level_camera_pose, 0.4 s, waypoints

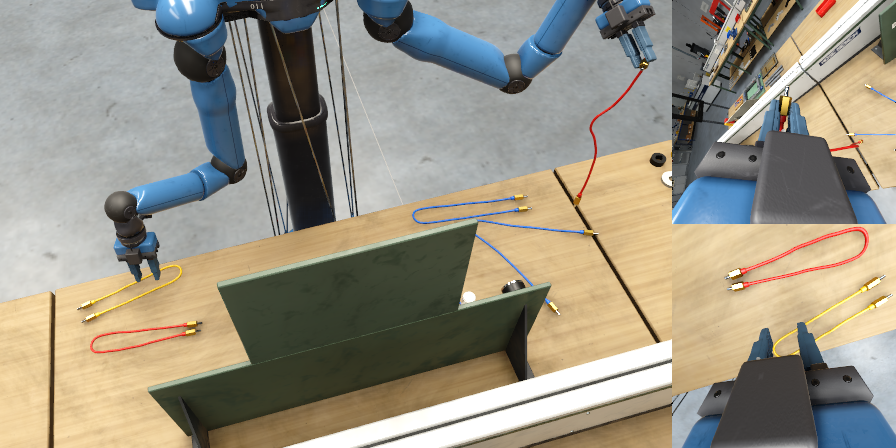R -562 1340 795, 2 97 -26, -100 0 -7, 38. L 583 871 995, 33 46 -83, -61 77 18, 15. Base. Camera 1473, -5 82 57, 100 6 0
R359835449502597474400500493038 L646718499533546417439577518015 B500500500

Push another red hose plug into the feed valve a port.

L646718499533546417439577518000
